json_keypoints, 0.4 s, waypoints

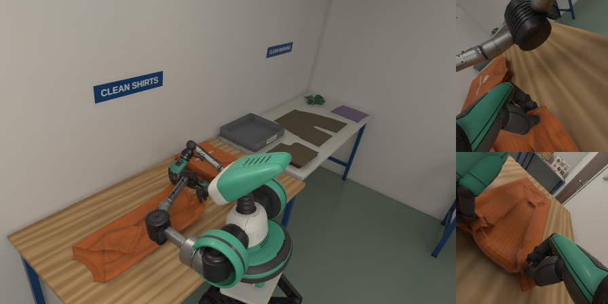R 585 -306 873, 1 2 -100, 20 98 2, 0, tips 16 37 124, 23 52 126, 3 52 126, -12 47 122, -28 49 109. L 400 -261 873, 0 0 -100, 18 98 0, 1, tips 15 -36 125, 23 -52 126, 3 -53 126, -13 -48 121, -28 -49 109. Base. Camera -219 902 1964, 35 -79 -51, -88 -46 11
{"right": {"points": [583.9, -307.8, 993.4, 583.4, -315.4, 873.2, 587.4, -295.8, 873.6], "thumb": [15.9, 36.8, 124.4], "index": [22.8, 51.7, 126.0], "middle": [3.4, 51.8, 126.1], "ring": [-12.4, 47.1, 121.9], "little": [-27.8, 48.6, 109.1]}, "left": {"points": [400.0, -261.0, 992.6, 401.6, -250.8, 872.6, 397.7, -271.7, 872.7], "thumb": [15.4, -35.9, 124.6], "index": [23.2, -51.7, 126.0], "middle": [3.4, -52.7, 125.5], "ring": [-12.7, -47.6, 121.4], "little": [-27.9, -48.6, 109.4]}, "base": [0.0, 0.0, 0.000]}

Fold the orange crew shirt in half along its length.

{"right": {"points": [588.5, -286.5, 1028.7, 587.8, -293.9, 908.5, 591.8, -274.3, 909.0], "thumb": [19.1, 68.0, 109.6], "index": [19.3, 33.4, 117.6], "middle": [4.8, 41.9, 120.8], "ring": [-12.4, 47.7, 121.8], "little": [-27.6, 49.3, 109.1]}, "left": {"points": [404.0, -240.2, 1030.0, 405.3, -230.2, 910.1, 401.7, -249.9, 910.0], "thumb": [19.0, -67.7, 109.6], "index": [19.1, -33.3, 117.5], "middle": [4.4, -42.8, 120.4], "ring": [-12.5, -48.0, 121.1], "little": [-27.8, -48.5, 109.4]}, "base": [-0.1, 0.0, 0.001]}
